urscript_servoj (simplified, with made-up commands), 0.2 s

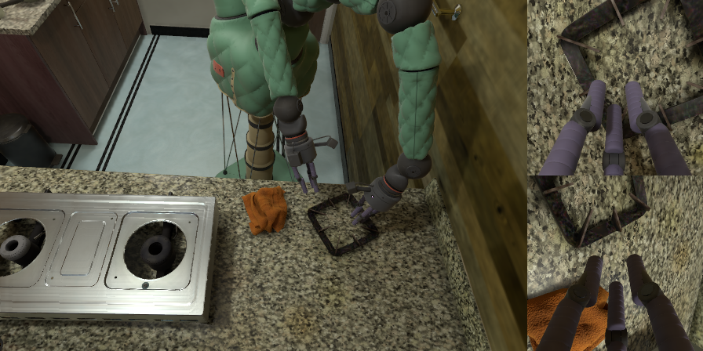R joints -69 74 24 59 41 5 23, 239 545 1043, 6 62 -78, -9 78 62, 26. L joints 84 29 24 79 34 36 53, 175 692 993, 36 -8 -93, -23 -97 0, 21. Torso joints 455. Camera 664 828 1817, -36 -43 -83, -79 61 3
right: servoj([-1.2010, 1.2952, 0.4199, 1.0336, 0.7237, 0.0837, 0.4081])
right: rq_move(190)
left: servoj([1.4698, 0.5057, 0.4138, 1.3740, 0.5922, 0.6354, 0.9328])
left: rq_move(202)
set_torso([0.455])

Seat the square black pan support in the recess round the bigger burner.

right: servoj([-1.2013, 1.3103, 0.3897, 1.0503, 0.7059, 0.0869, 0.4225])
right: rq_move(203)
left: servoj([1.4753, 0.5061, 0.4147, 1.3731, 0.5946, 0.6373, 0.9260])
left: rq_move(200)
